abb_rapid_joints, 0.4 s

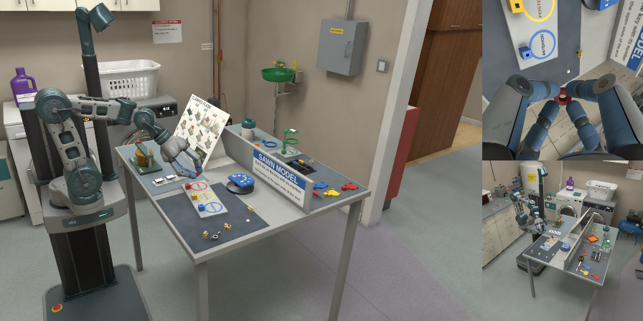R joints -17 -75 -17 130 25 30 37, 333 420 1065, 35 55 -76, 69 40 60, 19, tips 0 -18 157, 19 0 157, 0 20 157, -20 0 157. Torso joints 569. Base. Camera 1402 -1 1667, -78 45 -44, 49 87 3
MoveAbsJ [-17.1,-74.9,-17.2,130.3,24.9,29.5,36.6], vmax, fine, tool0;
g_MoveTo 19.2;
Set_thumb [0.0,-18.1,157.5];
Set_index [19.0,0.0,157.2];
Set_middle [0.0,20.1,157.5];
Set_ring [-19.7,0.0,157.3];
Set_torso [568.7];
Set_base [0.0,0.0,0.0];

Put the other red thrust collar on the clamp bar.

MoveAbsJ [-17.1,-75.0,-17.4,130.4,25.1,29.6,36.6], vmax, fine, tool0;
g_MoveTo 4.4;
Set_thumb [0.0,-16.3,156.8];
Set_index [18.1,0.0,156.3];
Set_middle [0.0,18.2,156.7];
Set_ring [-17.8,0.0,156.4];
Set_base [-102.0,-2.2,2.4];
